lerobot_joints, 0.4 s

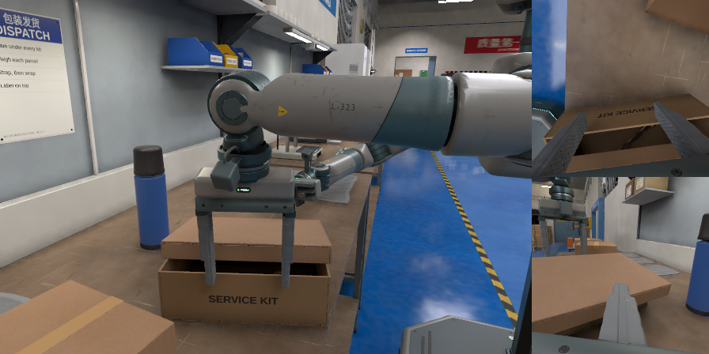R joints 60 -7 -85 69 -33 1 -81, 609 420 107, 23 97 -5, 97 -23 -10, 0. L joints 81 83 -78 75 95 -91 -77, 500 714 104, 4 -12 -99, 93 36 0, 100. Torso joints 596. Camera 283 1140 383, 39 -88 -26, -91 -41 0
{"right_j1.pos": 60.4, "right_j2.pos": -7.4, "right_j3.pos": -84.9, "right_j4.pos": 69.0, "right_j5.pos": -33.4, "right_j6.pos": 1.0, "right_j7.pos": -81.5, "right_grip.pos": 0, "left_j1.pos": 81.0, "left_j2.pos": 82.6, "left_j3.pos": -78.3, "left_j4.pos": 74.6, "left_j5.pos": 95.1, "left_j6.pos": -90.5, "left_j7.pos": -77.0, "left_grip.pos": 78, "t1.pos": 596.2}

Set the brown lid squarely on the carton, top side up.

{"right_j1.pos": 54.7, "right_j2.pos": -9.1, "right_j3.pos": -79.3, "right_j4.pos": 65.3, "right_j5.pos": -39.9, "right_j6.pos": 4.9, "right_j7.pos": -82.8, "right_grip.pos": 0, "left_j1.pos": 87.6, "left_j2.pos": 78.8, "left_j3.pos": -83.5, "left_j4.pos": 83.7, "left_j5.pos": 82.9, "left_j6.pos": -96.7, "left_j7.pos": -64.9, "left_grip.pos": 78, "t1.pos": 594.6}
